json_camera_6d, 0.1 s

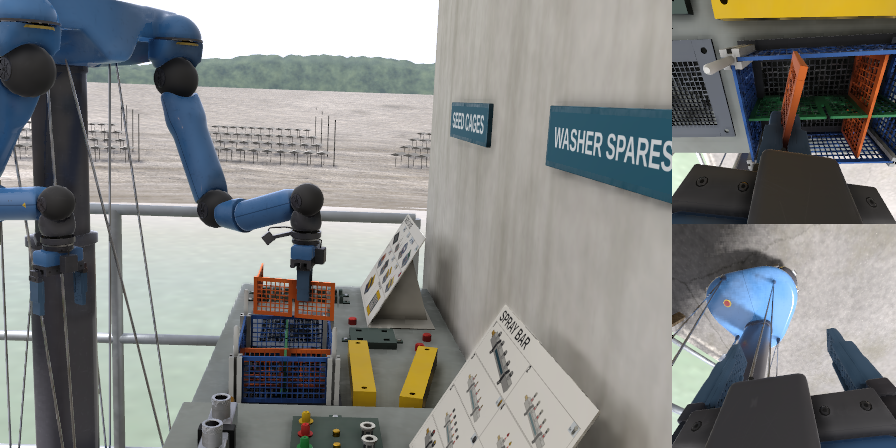R -604 175 1572, -4 98 17, -55 12 -83, 94. L -74 164 1668, -4 98 18, -18 17 -97, 8. Base. Camera 1459, 4 -98 -17
{"right": {"position": [-0.604, 0.175, 1.572], "rotation": [0.834, 0.124, -0.538, -0.551, 0.124, -0.825], "gripper": 0.094}, "left": {"position": [-0.074, 0.164, 1.668], "rotation": [0.983, 0.071, -0.170, -0.180, 0.171, -0.969], "gripper": 0.008}, "base": [0.000, 0.000, 0.000]}

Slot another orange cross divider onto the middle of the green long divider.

{"right": {"position": [-0.604, 0.175, 1.572], "rotation": [0.834, 0.124, -0.538, -0.551, 0.125, -0.825], "gripper": 0.094}, "left": {"position": [-0.078, 0.176, 1.624], "rotation": [0.998, 0.043, -0.036, -0.042, 0.171, -0.984], "gripper": 0.000}, "base": [0.000, 0.000, 0.000]}
